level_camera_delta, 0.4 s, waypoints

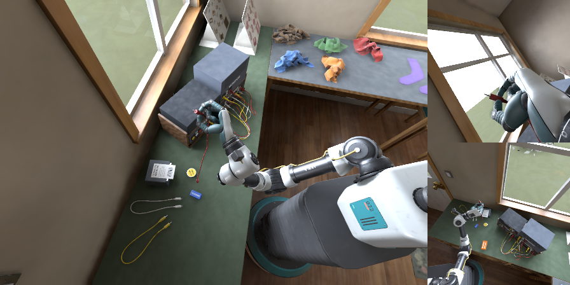R -35 501 383, -93 3 37, 32 -47 82, 1, tips 17 35 106, 19 56 108, 6 45 63, -10 43 56, -22 42 51. Base. Camera 1054, 3 88 48, 100 -3 0

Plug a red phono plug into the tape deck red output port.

R544566577497503499499t501504498i501495497m500499501r500500500l501499500 B500500500
